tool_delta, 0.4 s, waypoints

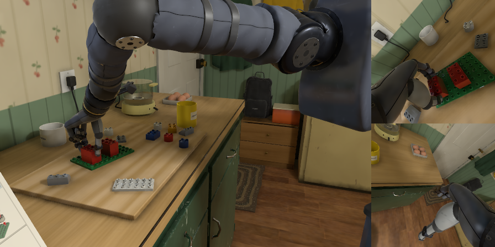R 389 137 1176, 0 100 0, -49 0 87, 96, tips 15 -12 123, 21 106 124, 4 106 125, -13 107 122, -28 104 102. L -265 332 782, 1 100 1, 82 0 -57, 43, tips 14 -16 124, 24 -74 125, 6 -75 125, -10 -42 56, -22 -42 51. Base. Camera 390, 0 31 95, 100 0 0

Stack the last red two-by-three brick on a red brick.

R500500500 L500500487501499500514t500509500i500490500m500490500r500502502l500501502 B500500500
